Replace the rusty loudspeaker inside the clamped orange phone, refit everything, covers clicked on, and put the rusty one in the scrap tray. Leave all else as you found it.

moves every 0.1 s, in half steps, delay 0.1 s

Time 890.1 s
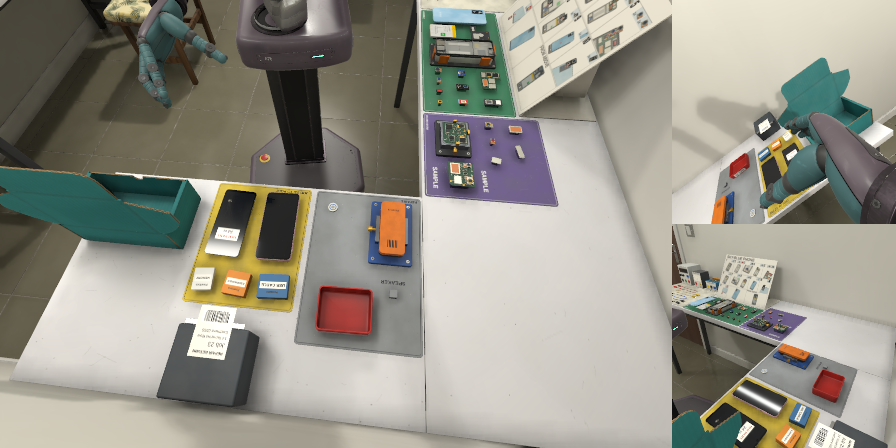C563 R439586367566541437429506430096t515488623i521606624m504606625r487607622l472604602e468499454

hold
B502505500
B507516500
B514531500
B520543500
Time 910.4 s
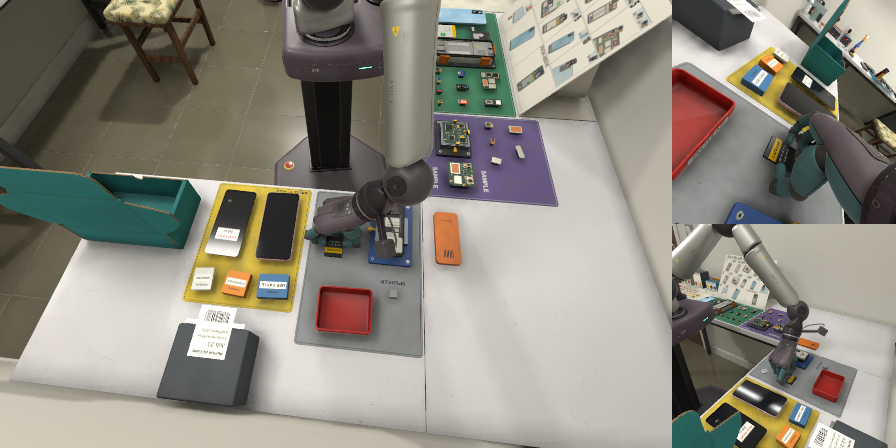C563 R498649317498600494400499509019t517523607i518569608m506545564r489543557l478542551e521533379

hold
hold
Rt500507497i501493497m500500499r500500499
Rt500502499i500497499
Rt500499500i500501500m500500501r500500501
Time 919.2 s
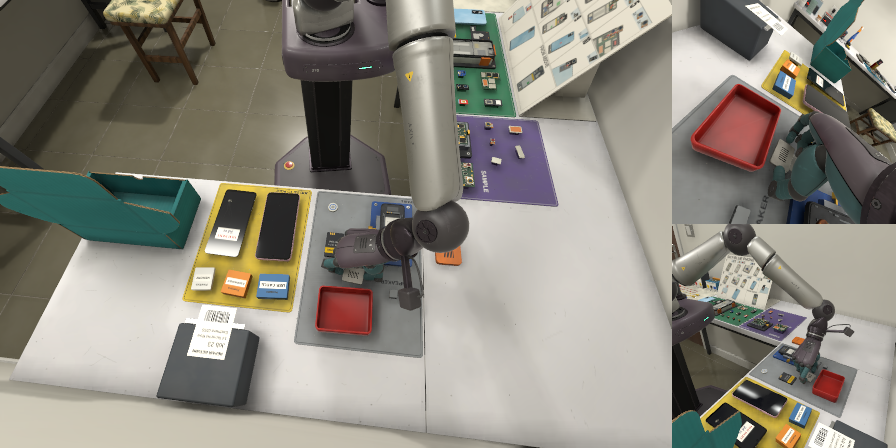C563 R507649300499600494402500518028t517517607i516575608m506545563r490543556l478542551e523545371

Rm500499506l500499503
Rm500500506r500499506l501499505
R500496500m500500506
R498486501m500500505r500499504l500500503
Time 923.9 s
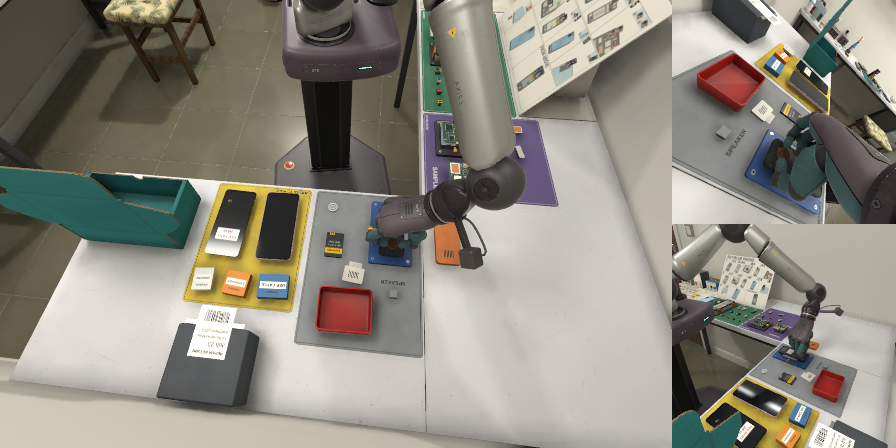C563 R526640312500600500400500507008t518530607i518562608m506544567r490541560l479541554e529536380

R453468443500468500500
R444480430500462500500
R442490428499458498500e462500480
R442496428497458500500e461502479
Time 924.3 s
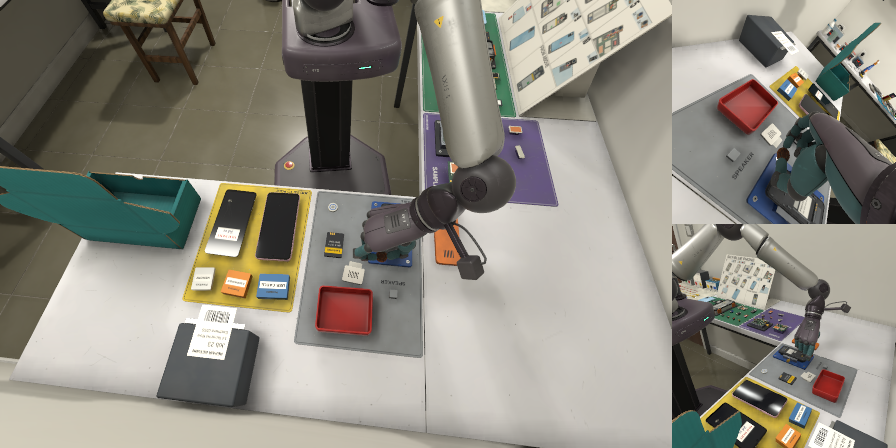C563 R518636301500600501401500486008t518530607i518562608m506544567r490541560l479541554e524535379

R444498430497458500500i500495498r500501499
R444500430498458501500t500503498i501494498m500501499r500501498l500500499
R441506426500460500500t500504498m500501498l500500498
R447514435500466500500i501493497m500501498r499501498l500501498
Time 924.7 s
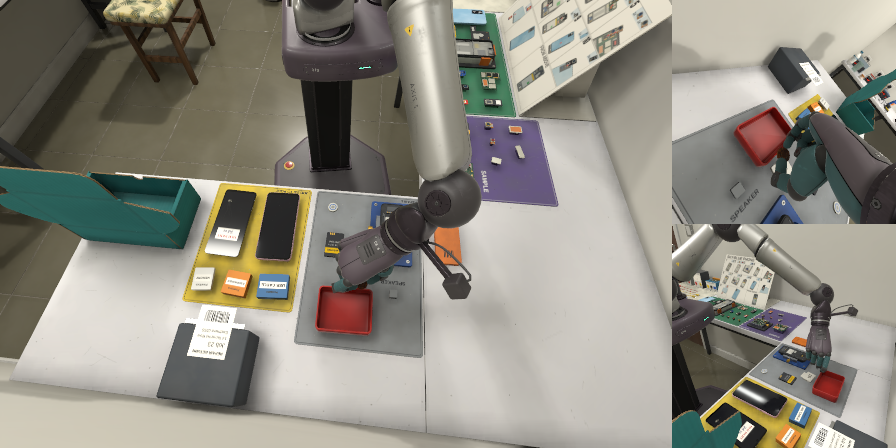C563 R508636288500600500408500462008t518530607i518562608m506544566r490542558l478541553e517536375

R460520453499476498500t500505497m500500498
R479518473497486500500m500500498r500501498
R490512490
Rt499502498i501495498
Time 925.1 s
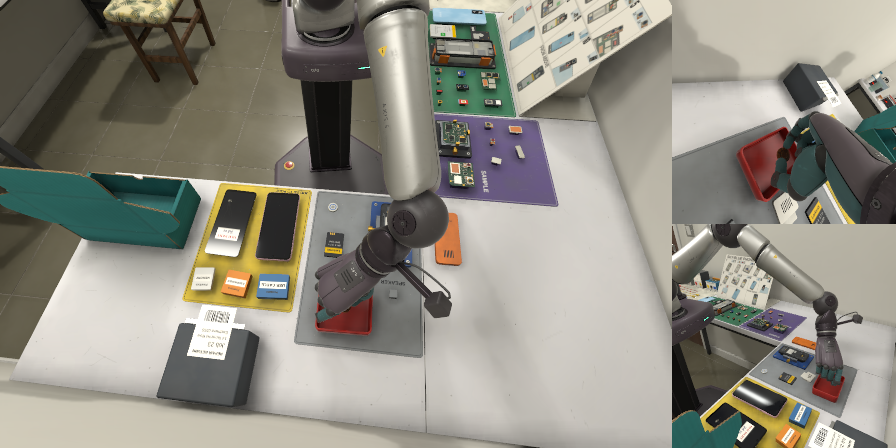C563 R503639282500600500412500452008t518530607i518562608m507545563r490543556l478542551e513539371

Ri501496498m500500502r500500501l501499501
Rr500499502l501499502
Rm500500503r500499502
R498504501r500499502
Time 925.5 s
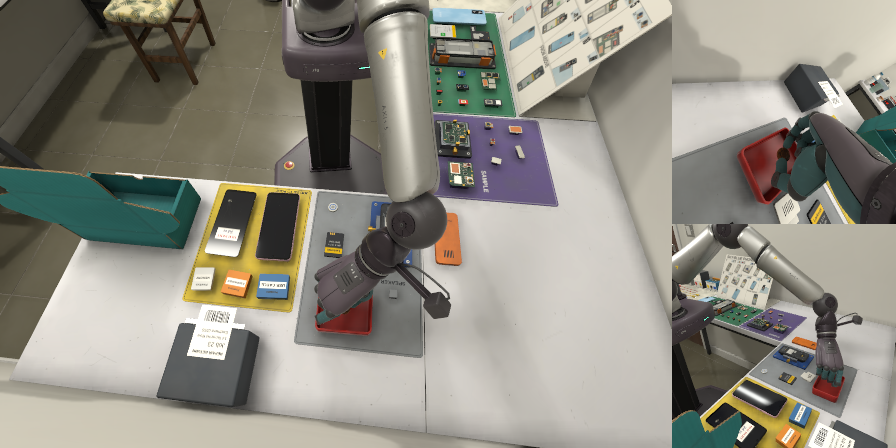C563 R503640282500600500412500452008t518530607i518562608m506545565r490542558l479541553e513539371

R497516502
R497530502
R497538502
R497536502
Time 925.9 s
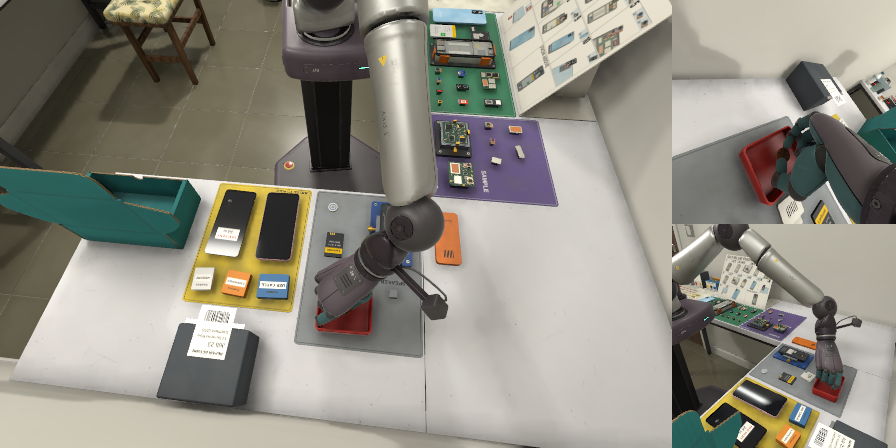C563 R503644282500600500412500452008t518530607i518562608m506545566r490542559l479541553e514542370

R498528501
R498516501
R498508501
hold
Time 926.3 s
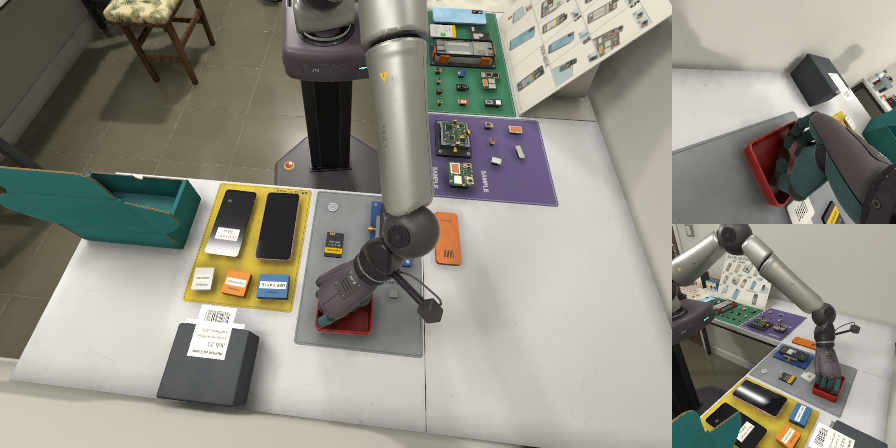C563 R503648282500600500412500452008t518530607i518562608m506545566r490542559l479541553e515544369

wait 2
Rt500501500i500498499
Rt500499500i500499500
Rt500498500i500502500
Rt500496500i500505500
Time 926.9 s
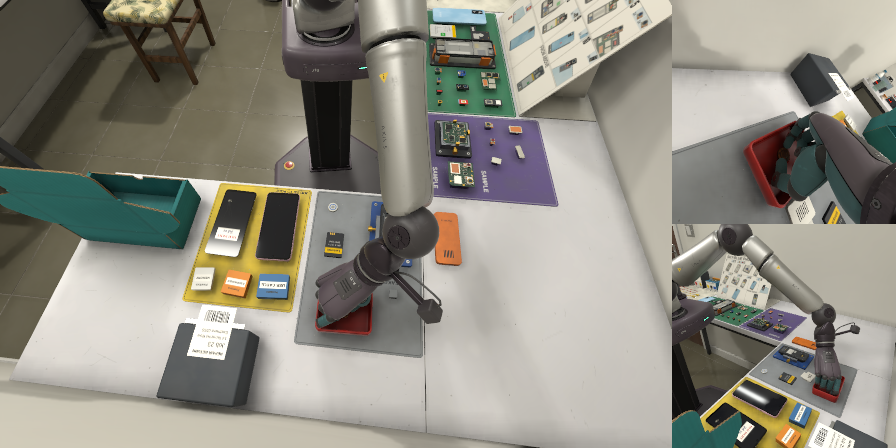C563 R503648281500600500412500452009t518529607i518562608m506545566r490542559l479541553e515544369

Ri499506500m500500502r500500502l500499501
Rm500499505r500499504l500499504
Rm500499505r500499505l500499504
Rt499500499i500500499m500499505r500499504l500499504
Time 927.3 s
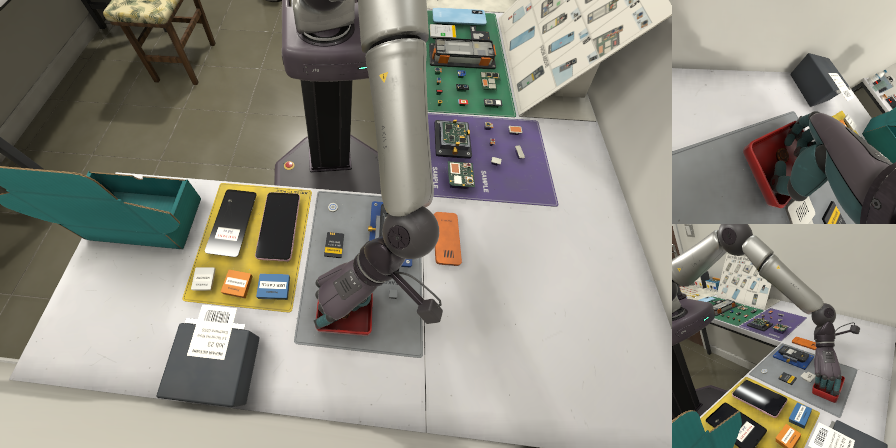C563 R503648281500600500412500452015t518526607i517568608m506544570r490541562l479540556e515544369

R498492501l500500502
R498480501r500500502l500500502
R498460504500502500500
R497438507500504500500
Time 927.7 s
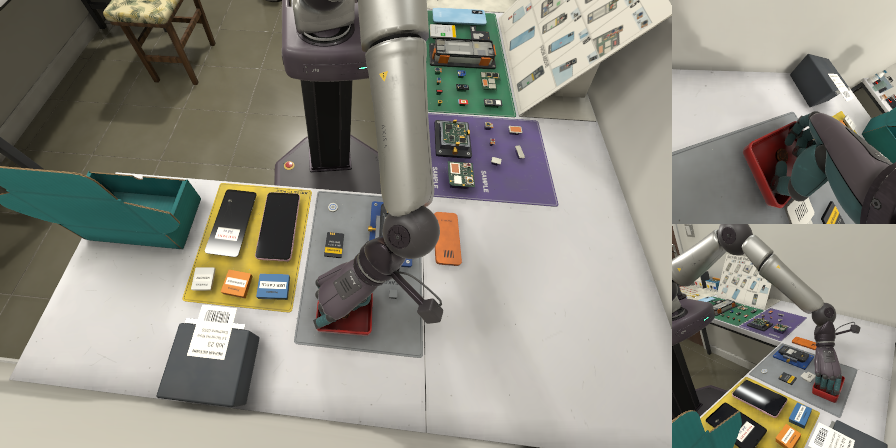C563 R503646281500600500412500452014t517526606i517568607m506543574r490540566l478539559e514542370

R496432525500508500500m500500501
R494436551500514500500e492446537
R491454582502520499500
R491472606502528499500
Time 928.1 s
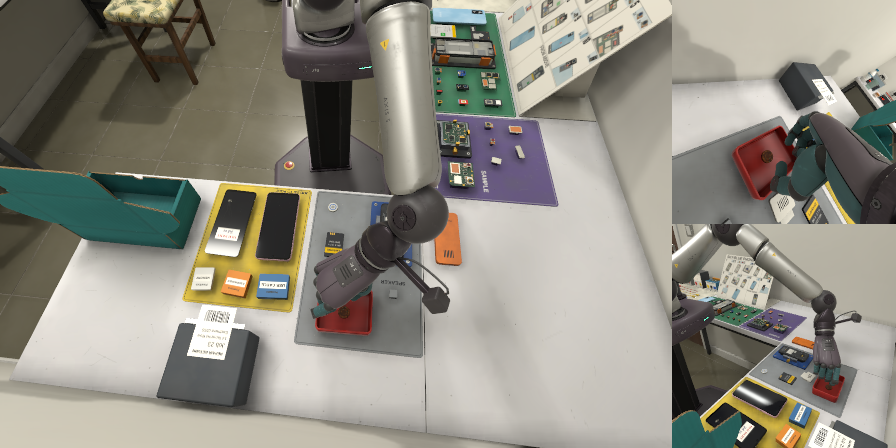C563 R502635287500600499410500457014t517526606i517568607m506543574r490540566l478539560e514533376

R489486620500532500500
R489496627500536500500
R487498628501538502500
R487500628503540500500
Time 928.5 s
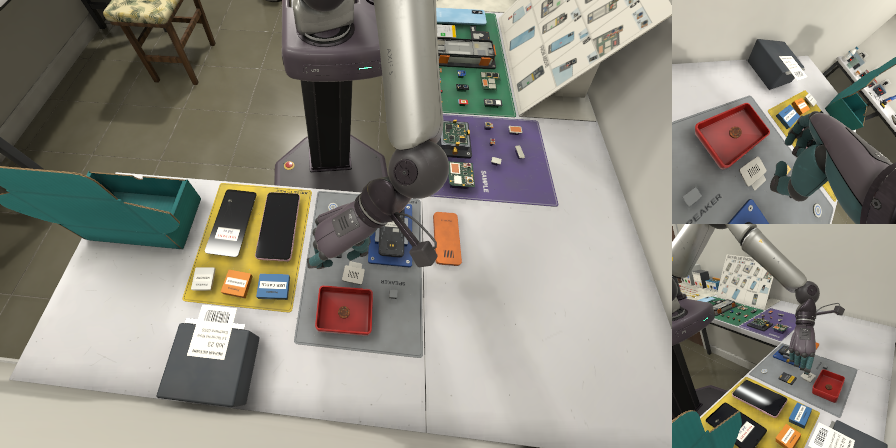C563 R501633307500600499403500475014t517526606i517568607m506543574r490540566l478539560e516524386

R489504627503538500500
R488512626502536499500e500468539
R487530611500532500500e503482522
R490550587500528500500
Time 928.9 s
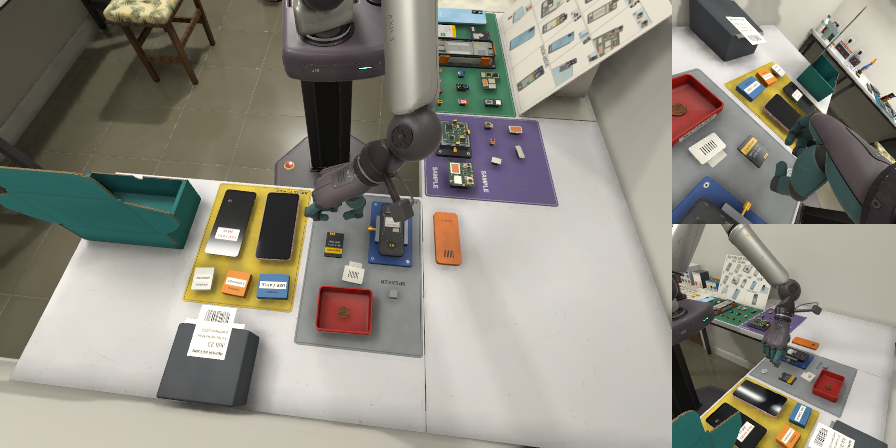C563 R499634329500600500400500497014t517526606i517568607m506543574r490540566l478539560e517518393

R494562558502520499500
R497558531502514499500
R498542514
hold
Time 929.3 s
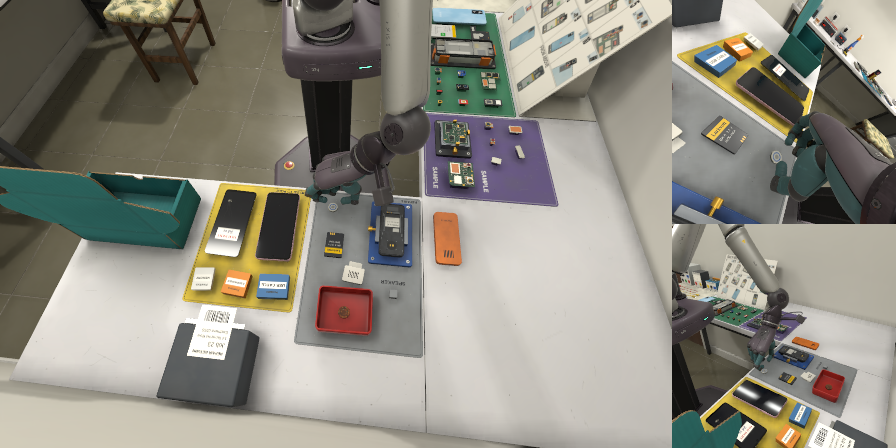C563 R498644338500600500400500509014t517526606i517568607m506543574r490540566l478539560e520521390

hold
hold
hold
R494508502
R492516503
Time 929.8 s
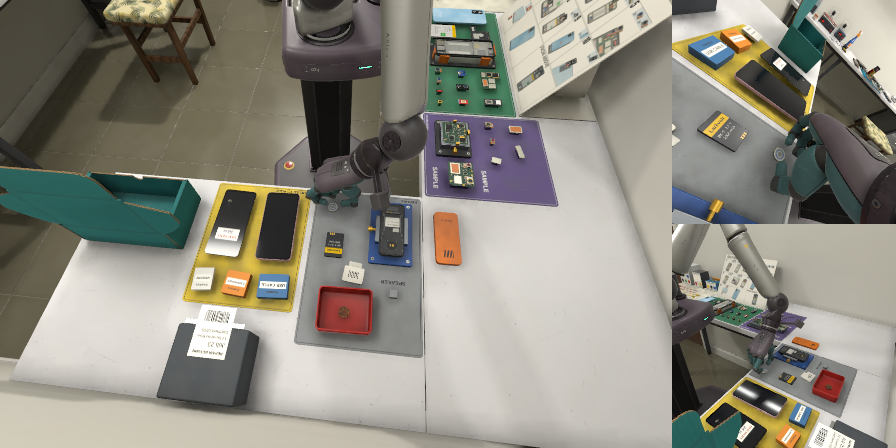C563 R498646339500600500400500510014t517526606i517568607m506543574r490540566l478539560e520522389

R492522503501500502500
R494518502
R497512502
R498504501
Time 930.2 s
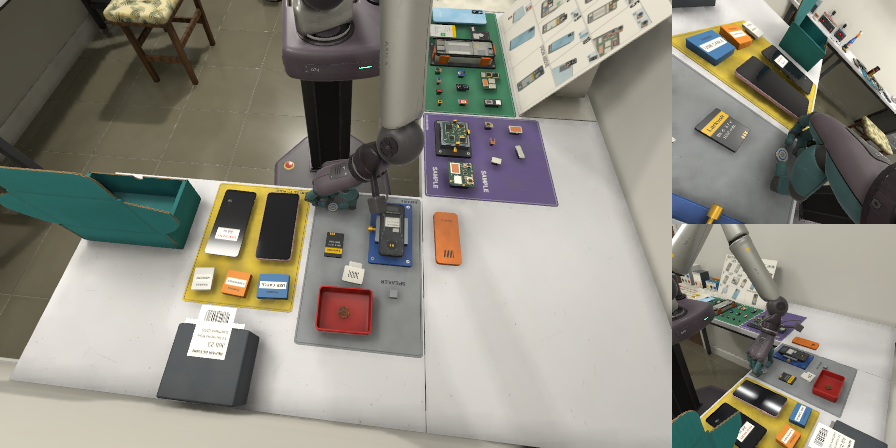C563 R497649339500600501400500510014t517526606i517568607m506543574r490540566l478539560e521524387

hold
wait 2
R500498500497500500500
hold
hold
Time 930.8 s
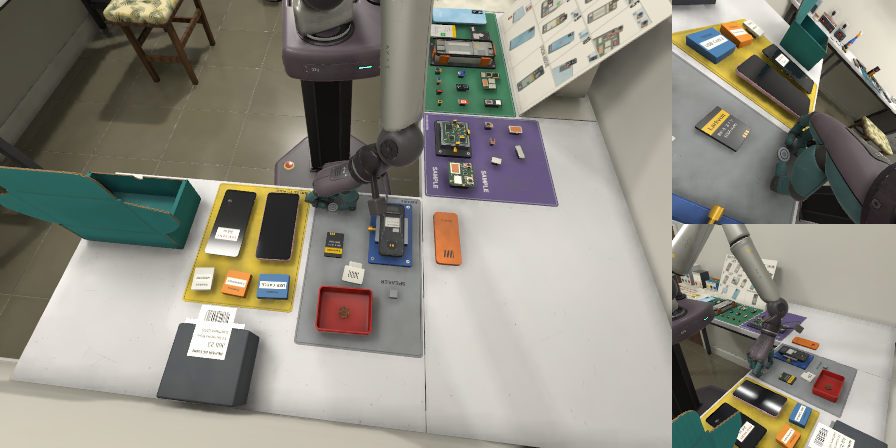C563 R497650339500600500400500510014t517526606i517568607m506543574r490540566l478539560e521524387

hold
Rt501505500i501495500
hold
R498498501i500495500
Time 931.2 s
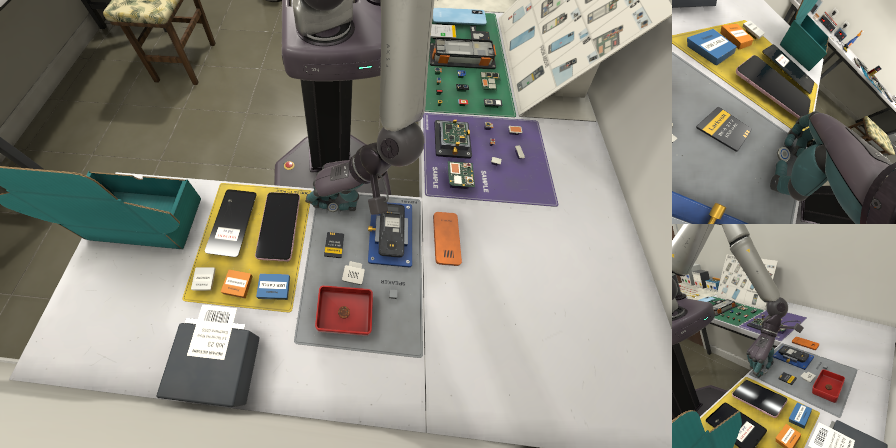C563 R497650339500600499400500510009t517529606i518564607m506543574r490540566l478539560e522524388

Ri500495500
Rt500497500i500499500
Rt500500499i501498499m500500499r500500499l501500499
Rt500503498i501496497m500500497r500500497l501500497
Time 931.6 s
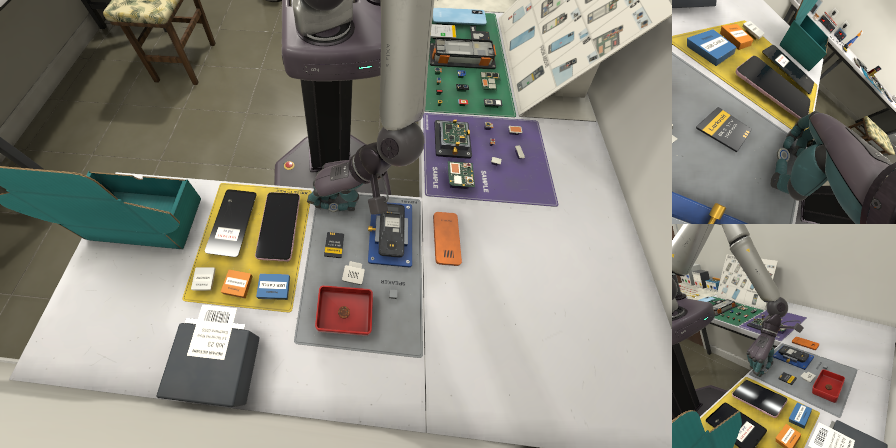C563 R497650338500600499400500510009t518529606i518562608m507543574r490540566l479539559e521524388

Rt500507498i501494497m500500497
Rt500506498m500500497r500500497l501500497
Ri501493497m500500497r500500497
Rt500503498i501495498m500500497l500500498
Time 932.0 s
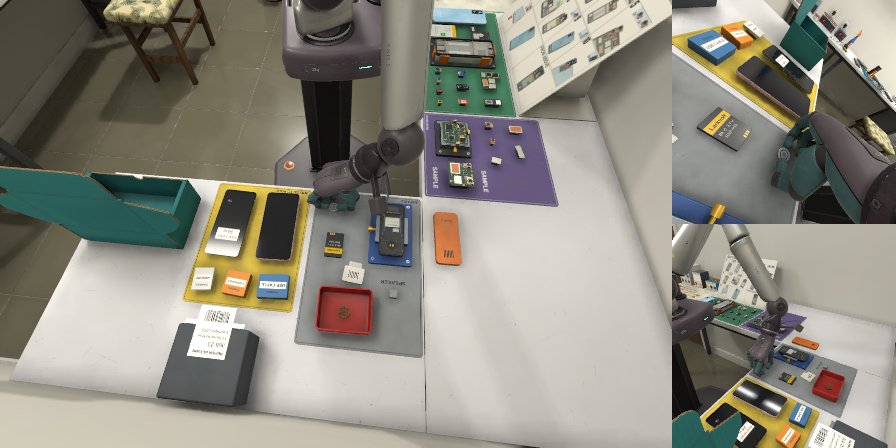C563 R497649338500600499400500510008t518530606i518562608m507543570r491540562l479539556e521524388

Rt500501499i501496499m500500497r500500497l500500498
Rm500500497l500501498
Rm500501498r499501499
R498496501t499502499i500495498r499501499
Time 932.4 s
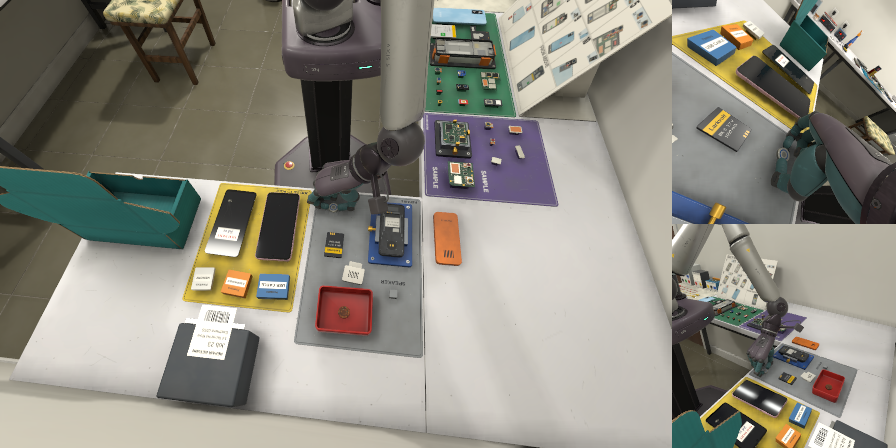C563 R497649338500600499400500510008t518530606i518562608m507544566r490540559l479540553e521524388

R498482501t499503498m500501499l500501499
R500462500t500504498i501494497m500501498r500501498
R512440489499498496500m500501498l500501498
R527430476500498493500m500500498r500501498
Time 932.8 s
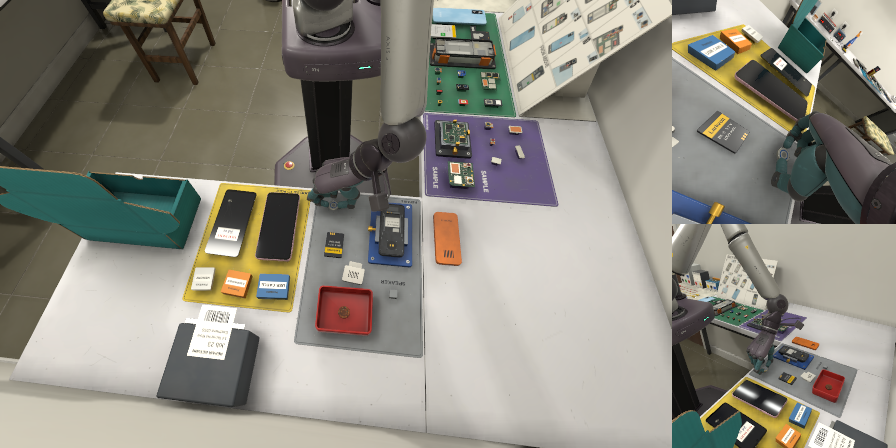C563 R498644338500600499400500510008t518530607i518562608m507545564r490541558l478541552e520521390

R553438453499500491500
R575458436500500490500
R593478423499500488500
R598492420499500488500r500501499e513540459
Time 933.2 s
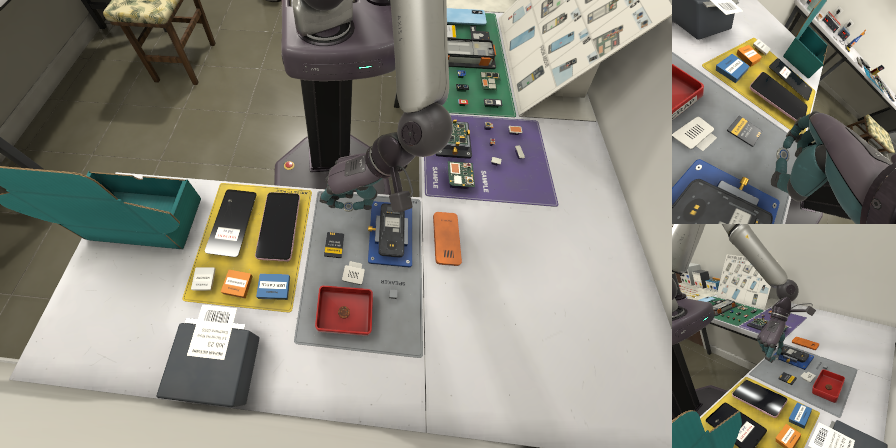C563 R510636328506600499401506509008t518530607i518562608m507545563r490542556l478542551e520521391

R593504423499500488500t500505497
R583512430498500490500i501493497
R561522450
R538526471498500494500
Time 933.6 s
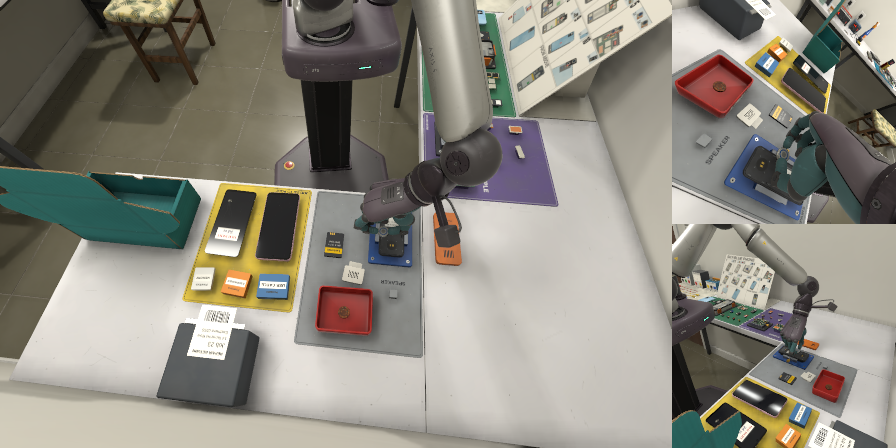C563 R525637315512599499401512509008t518530607i518562608m507545563r490543556l478542551e523529383

R516520489
R504510495
hold
hold
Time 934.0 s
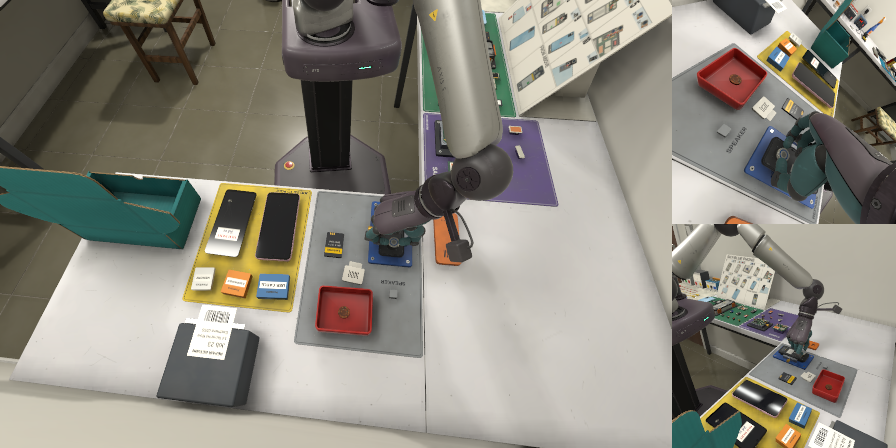C563 R527640313513599498401513509008t518530607i518562608m507545563r490543556l478542551e524532381

hold
R497504502
R497508502498500501500
R497512502
R497510502
R497506502
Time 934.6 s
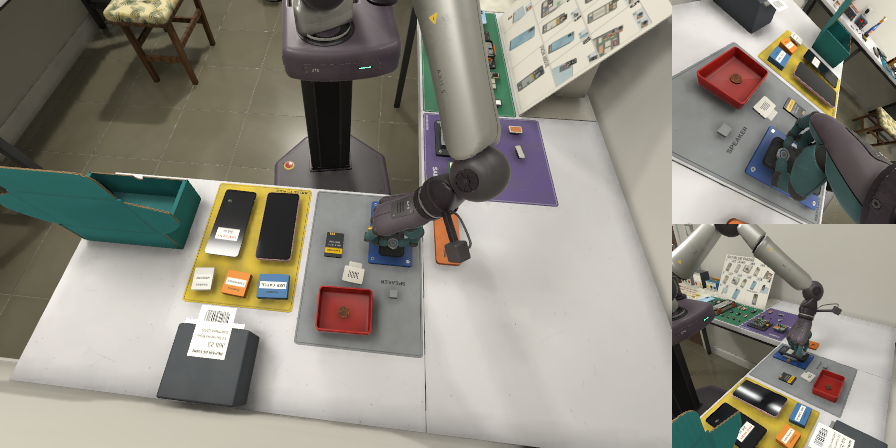C563 R527642313513599498401513509008t518530607i518562608m507545563r490543556l478542551e525533381

R494502502
hold
R494500502
hold
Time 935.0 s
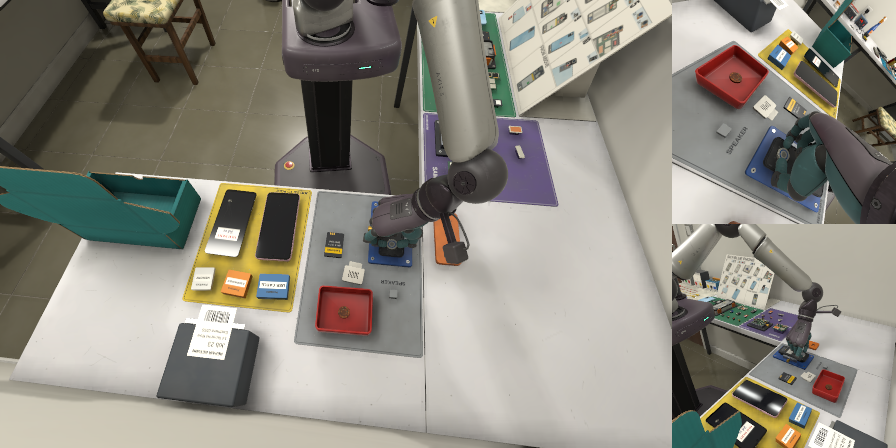C563 R526643314513599498401513509008t518530607i518562608m507545563r490543556l478542551e524533381

hold
hold
Rt500503498i501496498
Rt499500500i500499500
Rt500498500i500502500
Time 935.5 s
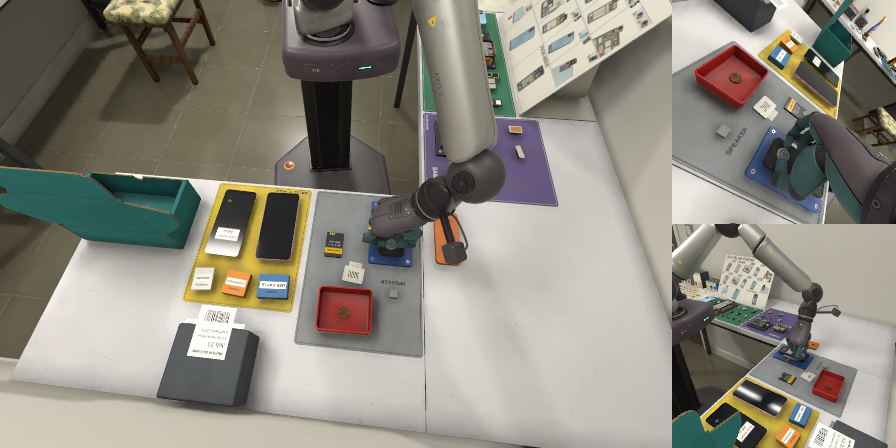C563 R526643314513599498401513509008t518530607i518562608m507545563r490543556l478542551e524533381

Rt500495502i500505500
Rt500495500i499506500m500500501r500500501l500500501
Rt499498499m500499505r500500503l500498504
Rm500500506r500499503l500499503
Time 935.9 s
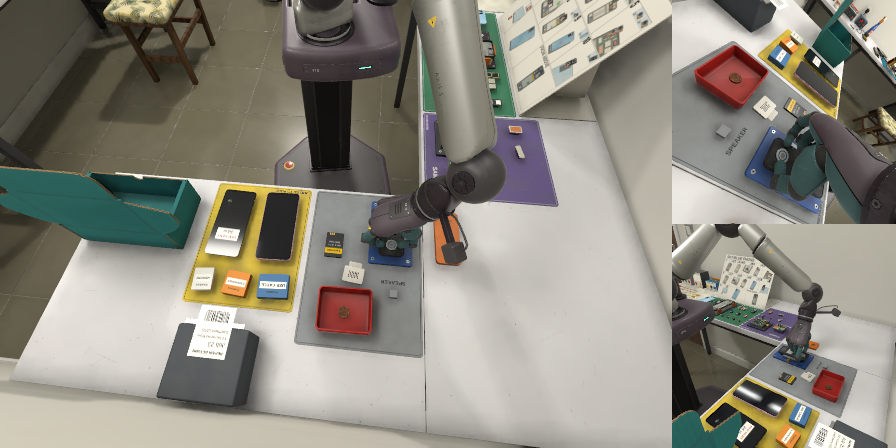C563 R526643314513599498401513509015t518525607i518567608m507545564r490543557l478542552e524533381

Rm500499505l500500503
Rr500500502l501500502
Ri500501499r500500502
hold
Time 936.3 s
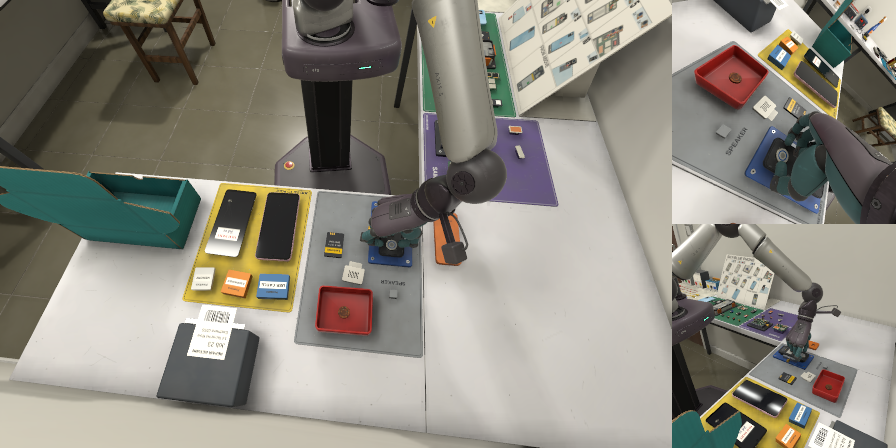C563 R526643314513599498401513509015t517526606i517568608m507543570r490542560l478540555e524533381

Rm500500501r500499503l500499501
Ri500499500m500500503r500498503l500500502
Rr500499503l500500502
R498492501t498490501i498509500m500500503r500500502l500500502
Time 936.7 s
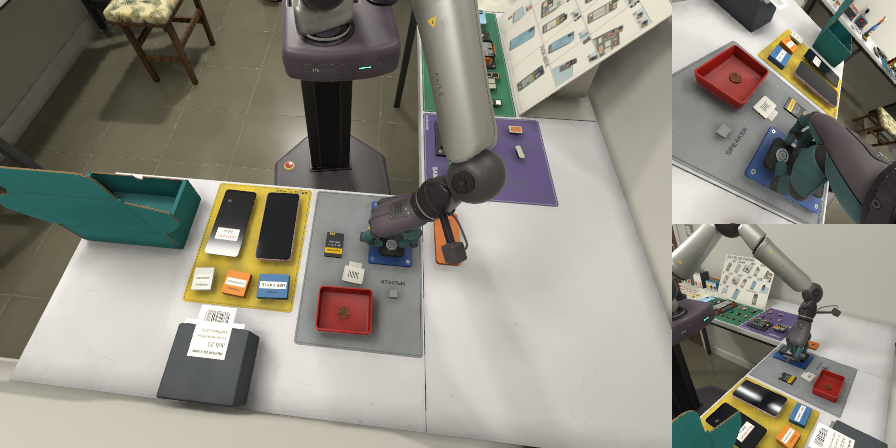C563 R526643314513599498401513509015t517526606i517568607m507543572r490540564l478540558e524533381

R497480502r500500502
R488468494501500502500t499493500i499508500
R470464482501500504500
R446470462501500509500t501499500l501499501
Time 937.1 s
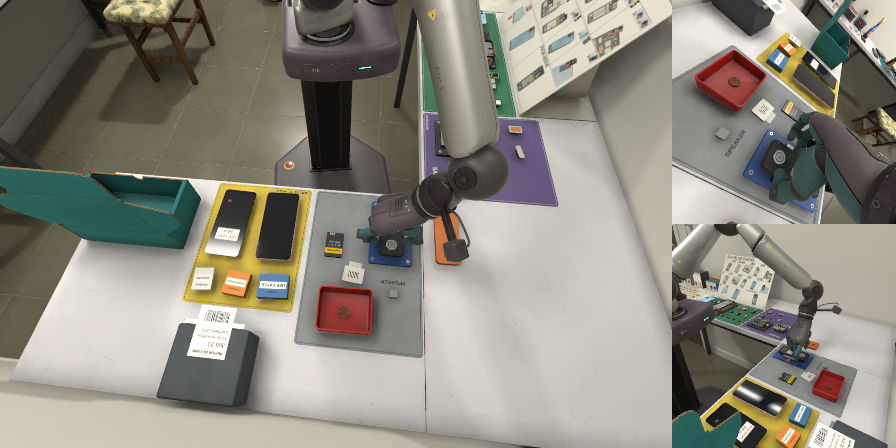C563 R525639312512599498401512509029t515516607i516578607m507543574r490540566l478540559e523532381

R423484446502500513500
R414504440503500515500
R422528445502500513500
R444544461501500512500
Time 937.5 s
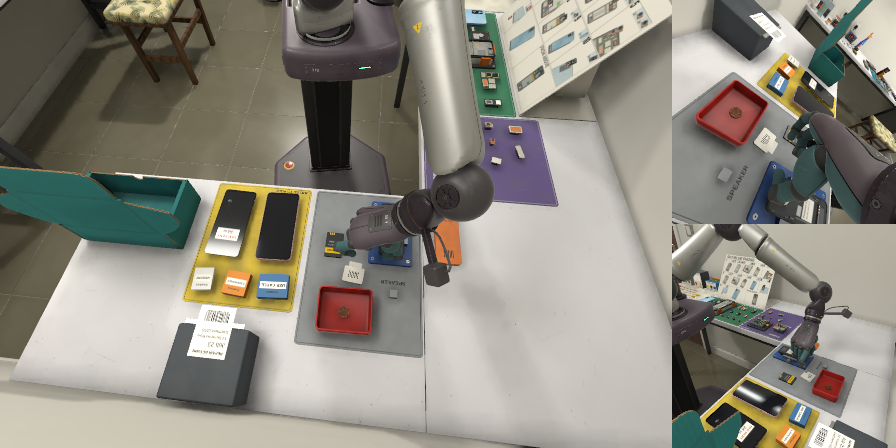C563 R511638303504600500401504510030t516516607i516578607m507543574r490540566l479539560e521537376

R468548479
R485536493
R494520499
hold
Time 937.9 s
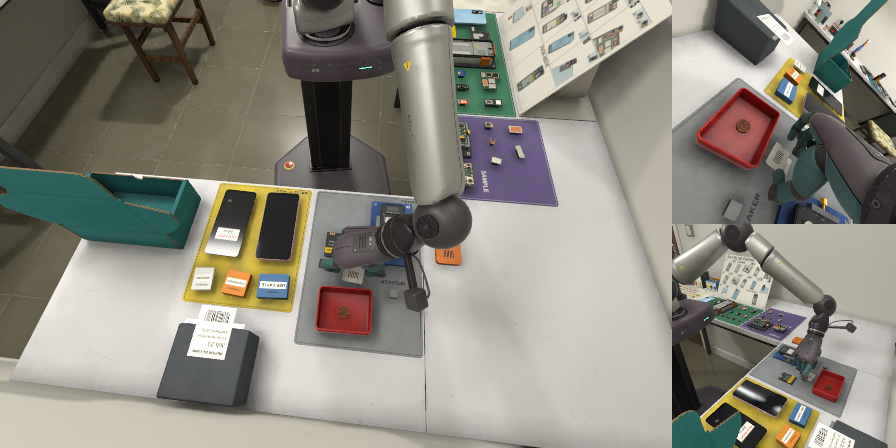C563 R507645300501600500400501510030t516516607i516578607m507543574r490540566l479539560e521543372

hold
hold
R500506503501512502500
R502514503501522502500
R502520503501522502500
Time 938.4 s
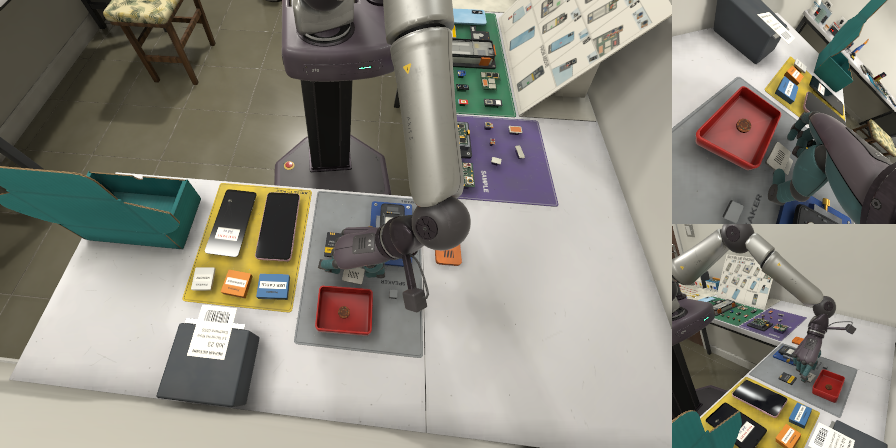C563 R507646300500600500401500513030t516516607i516578607m507543574r490540566l479539560e522545371

R500518503500514500500
R498512501
hold
R498500501
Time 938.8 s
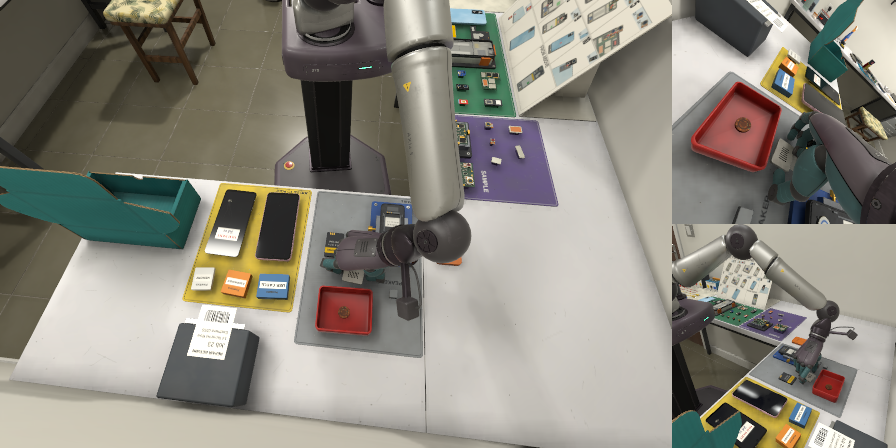C563 R508649300500600500402500521030t516516607i516578607m507543574r490540566l479539560e522549369

hold
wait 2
Rt500503499i501495500
Rt500504499
Rt500505499i500495500
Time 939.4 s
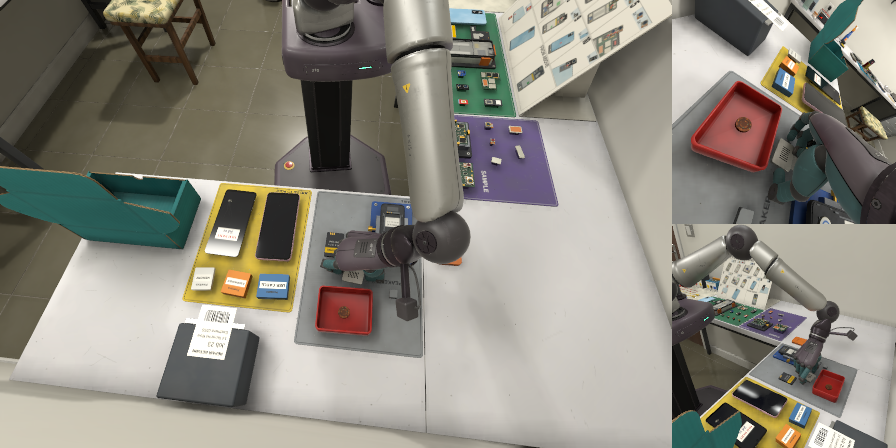C563 R508649300500600500402500521026t516518606i517574608m507543574r490540566l479539560e522548369

Rt500505500i500495500
Ri500495500
Rt500498500i500499500
Rt500502499i500497498m500500499r500500499l500500499
Rm500500497r500500498l500500498
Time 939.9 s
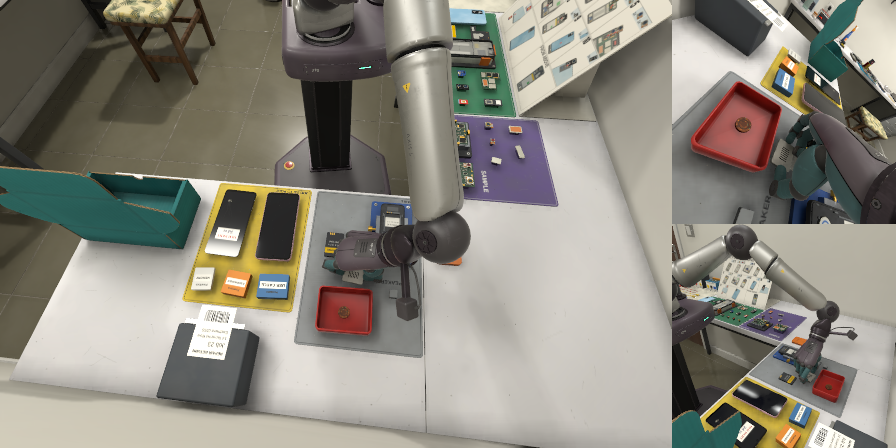C563 R508649300500600500402500521022t516520606i517571608m507543574r490540566l479539560e522548369

Rt501504499i501497499r500500497l500500498
Rt501504499i501495499m500500497l500500498
Rm500500497r500501498l500501498
Rt500504499i501494499r500501498l500501498
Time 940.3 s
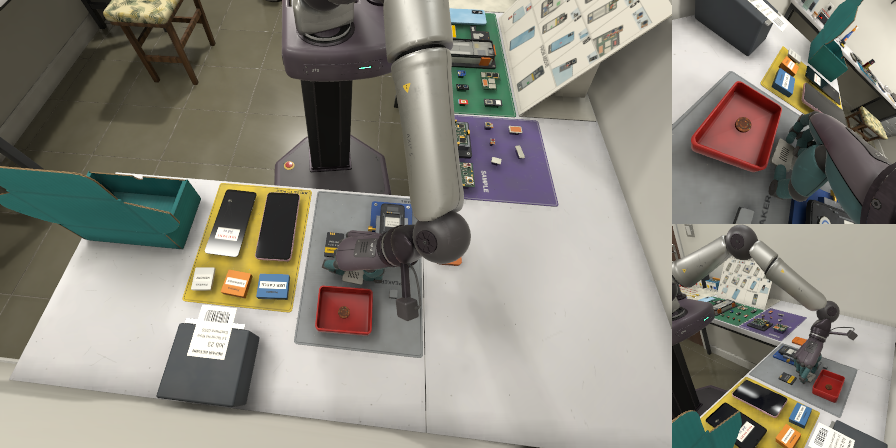C563 R508649300500600500402500521021t517521606i517572607m507543570r490540563l479539557e522548369

Rt500505499i501493499m500500498r500501498l500501498
Rt500506498i501493498m500501498r499501497l500501498
R498498501
R500486503t500507498i501491497m500501498r500501498l500501498
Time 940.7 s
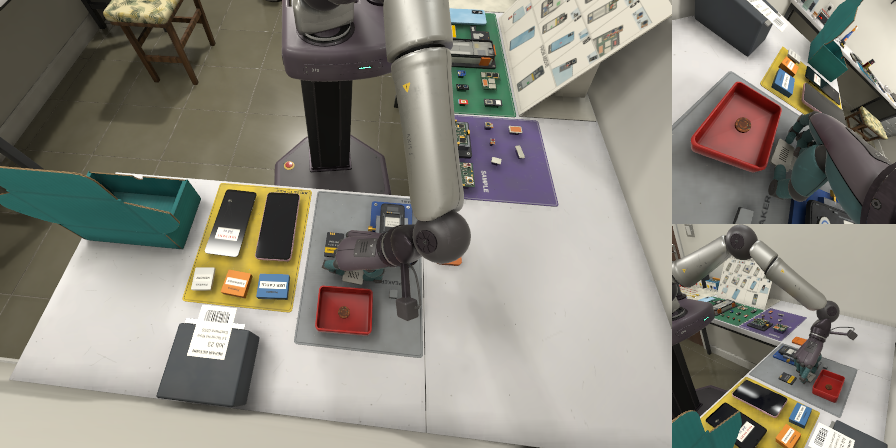C563 R508649300500600500402500521021t517521607i517571608m507544567r490541560l478541554e522548369

R501468504e492482506
R510444510500498500500t500509497i501490497m500500497r500501498l500500498
R521432520500494500500
R547440536500490500500
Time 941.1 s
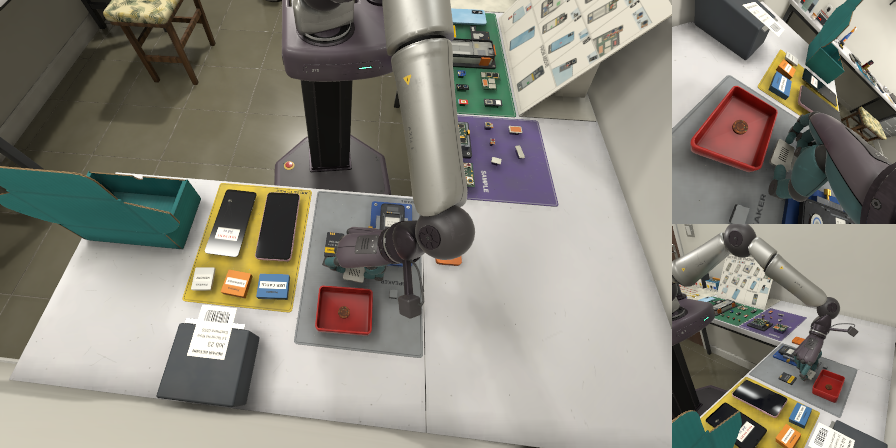C563 R509643301500600500402500521022t517521607i517571608m507544565r490542558l478541552e522543372

R567458551500488500500
R578482560500488500500i502490496m500501499r500501499l500501499
R577498558500490500500
R558512545500492500500
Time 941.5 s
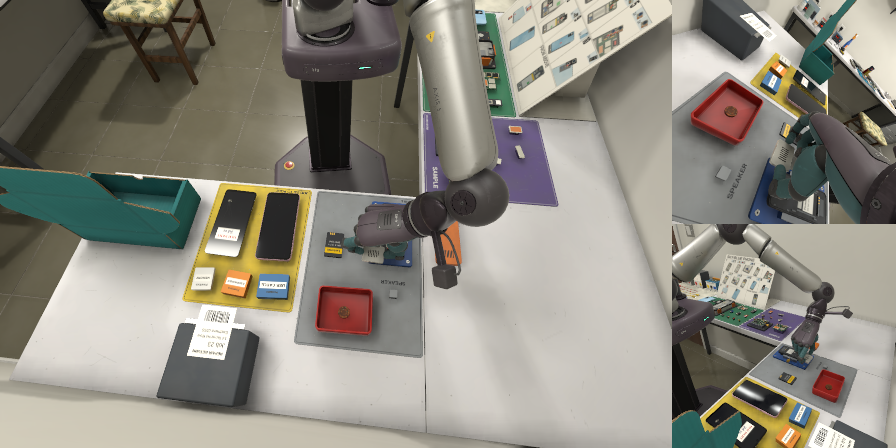C563 R520637309500600500401500514022t517521607i517571608m507545563r490543557l478542551e527536379

R535518529
R513516515
R505508507
hold
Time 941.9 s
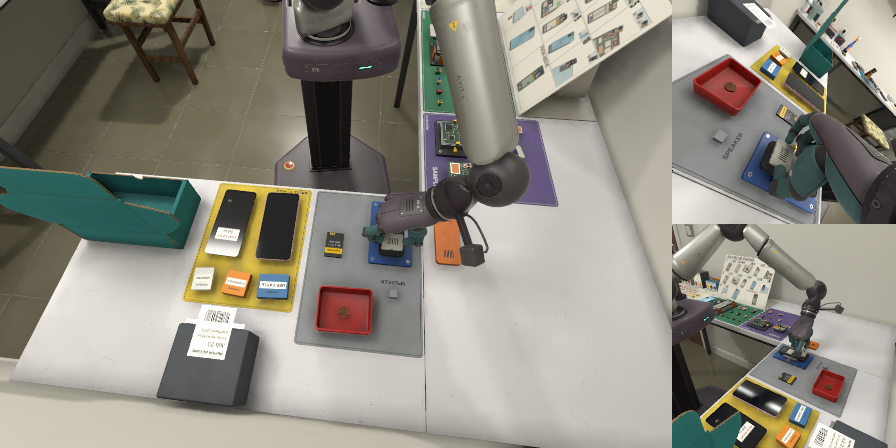C563 R527640314499600500401499511022t517521607i517571608m507545563r490543556l478542551e530536381

hold
hold
R498504501494502499500
R497508500490504500500
R498512501490504502500
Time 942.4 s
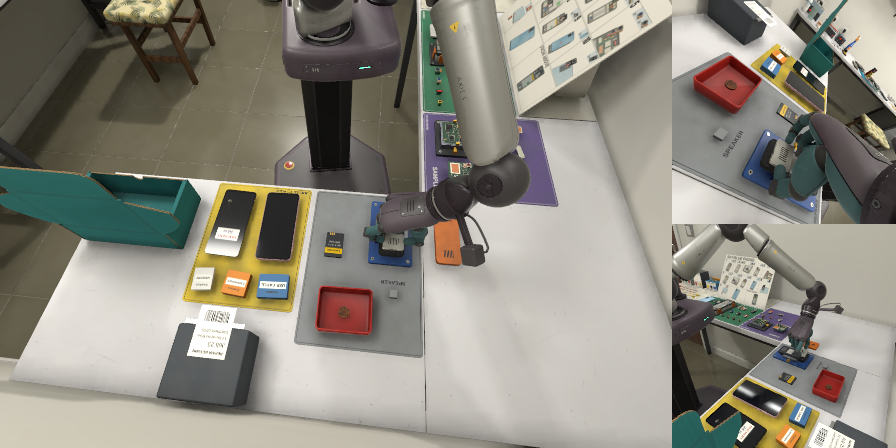C563 R527640314500600499401500511022t517521607i517571608m507545563r490543556l478542551e530536381

R498510501494502502500
R498510501
hold
R498502501
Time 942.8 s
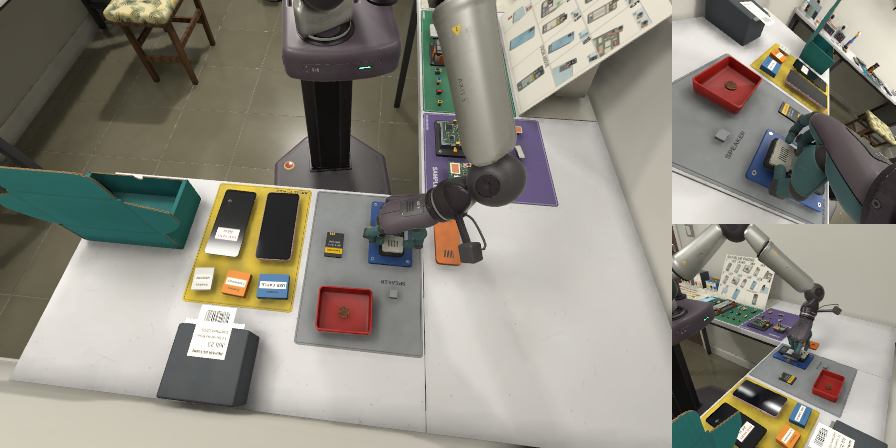C563 R527642313499600495401499513022t517521607i517571608m507545563r490543556l478542551e531537381

hold
hold
Rt500505498i501495498
Rt500499500i500499500
Rt500498500i500502500
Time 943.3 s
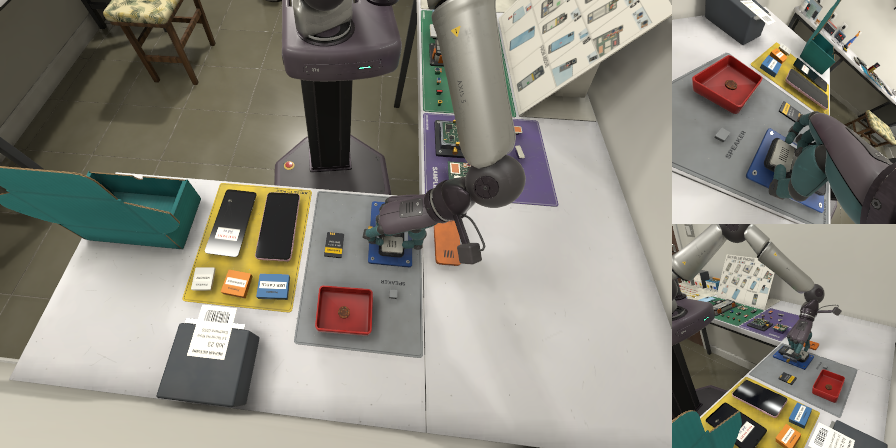C563 R527642313499600495401499513022t517521607i517572608m507545563r490543556l478542551e531537381

Rt499495500i499504500
Rt499495501i499507500m500499503r500499502l500499501
Rm500498506r500497504l501498505
Rt500499500m500498507r500499503l501499503
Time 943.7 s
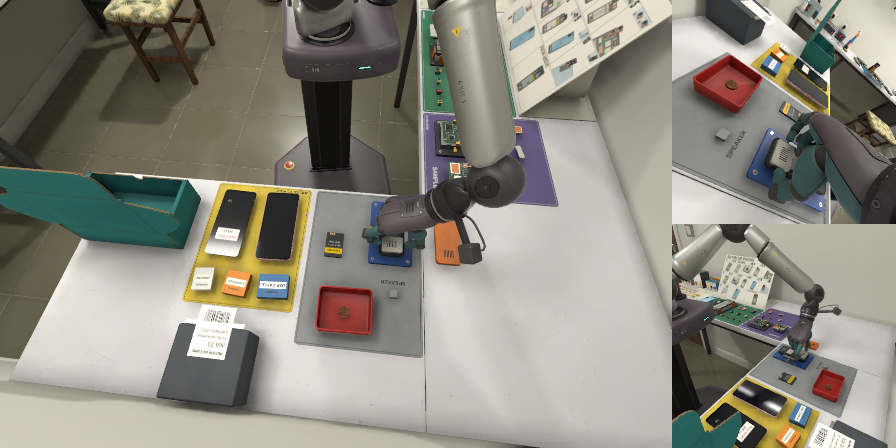C563 R527642313499600495401500513030t516516607i516578608m507544566r490542558l478541553e531537381

Rm500500506r500497504l501499505
R497494502i500500499m500500505r500498504l501499504
R497486502
R490482502502498499500r500500502l500500502
